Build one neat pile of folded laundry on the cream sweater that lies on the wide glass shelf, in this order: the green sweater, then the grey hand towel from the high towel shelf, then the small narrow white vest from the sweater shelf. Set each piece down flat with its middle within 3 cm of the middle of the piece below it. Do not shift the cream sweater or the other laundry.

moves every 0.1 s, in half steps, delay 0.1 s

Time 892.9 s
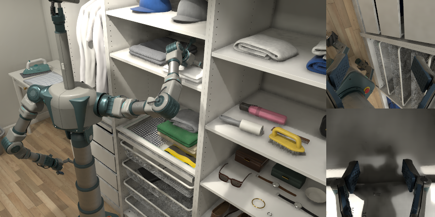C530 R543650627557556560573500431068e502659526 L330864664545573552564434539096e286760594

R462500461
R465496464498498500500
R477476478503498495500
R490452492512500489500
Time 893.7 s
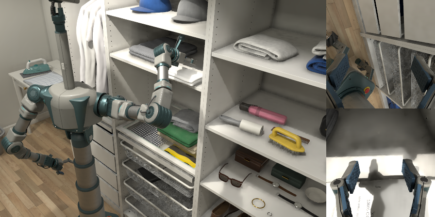C530 R531638614563538567573500432068e494666515 L330864664545573552564434539096e286760594

R470490473509500492500
hold
hold
R501500506
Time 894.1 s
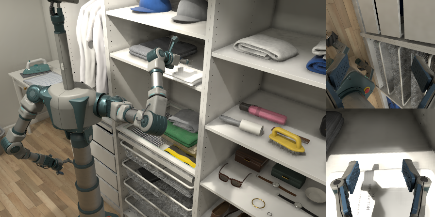C530 R527637610564533569573500432068e491669512 L330864664545573552564434539096e286760594

B500500499
B500504493
B500511481
B500520468
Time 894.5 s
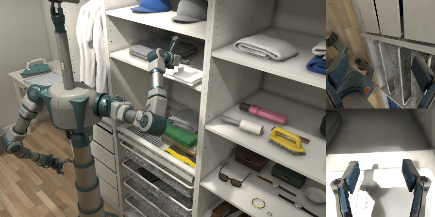C530 R528638607566534567571501430068e487669510 L331864666546573551565434537096e284760598

B500528455
B500534445
B501539436
B501542430
